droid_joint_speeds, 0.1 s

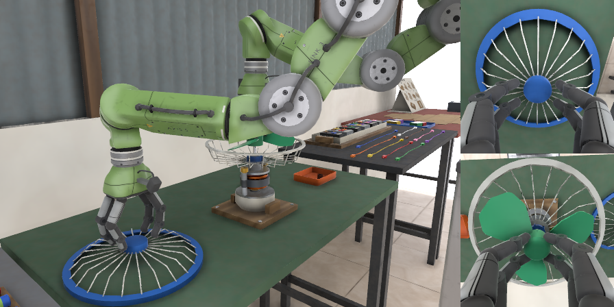R joints -32 -15 55 76 116 153 59, 412 8 983, 2 1 -100, 2 100 1, 19, tips 19 -18 145, 18 18 145, -18 17 146, -18 -18 145. L joints 27 -1 20 75 142 115 24, 435 375 822, 0 0 -100, 1 100 0, 57, tips 18 36 147, 18 -36 147, -18 -36 147, -18 36 147. Torso joints 816. Base. Camera -145 733 1143, 65 -73 -23, -75 -66 -1

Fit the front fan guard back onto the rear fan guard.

[0.00, -0.01, 0.00, 0.00, 0.00, 0.00, 0.00, 0.96, 0.000, 0.000, 0.000, 0.000, 0.000, 0.000, 0.000, 0.000, 0.000, 0.000, 0.000, 0.000, -0.01, 0.03, -0.05, -0.04, 0.05, -0.10, 0.06, 0.62, 0.000, 0.000, 0.000, 0.000, 0.000, 0.000, 0.000, 0.000, 0.000, 0.000, 0.000, 0.000, 0.000, 0.000, 0.000, 0.00]
